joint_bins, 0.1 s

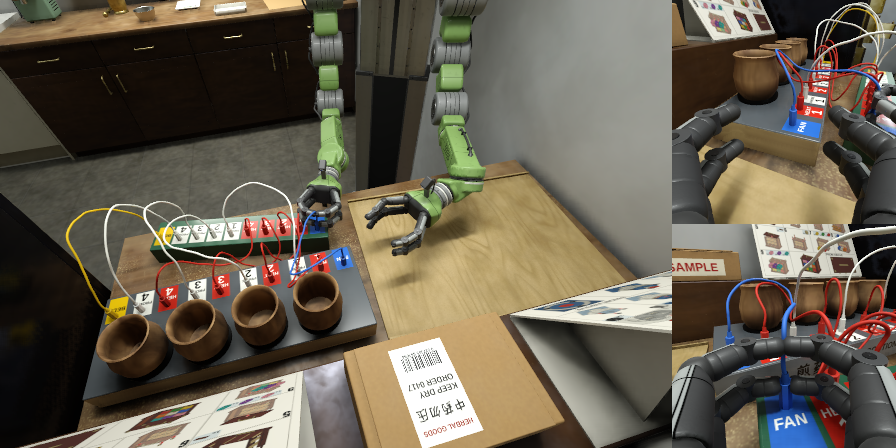R joints -19 3 5 87 -64 -15 161, 685 -39 962, 99 13 0, 13 -99 1, 0, tips 18 -5 129, 18 6 130, -18 11 128, -18 -10 128. L joints 12 -4 46 53 93 -64 30, 693 129 982, 75 -64 -16, -65 -76 0, 77, tips 19 46 147, 18 -47 147, -18 -46 147, -18 47 147. Torso joints 717. Base. Camera 1165 186 1544, -63 -22 -75, -30 95 -4

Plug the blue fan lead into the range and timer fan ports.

128 128 128 128 128 128 128 0 128 128 128 128 128 128 128 128 128 128 128 128 130 126 131 130 127 125 131 155 128 128 128 128 128 128 128 128 128 128 128 128 128 128 128 128
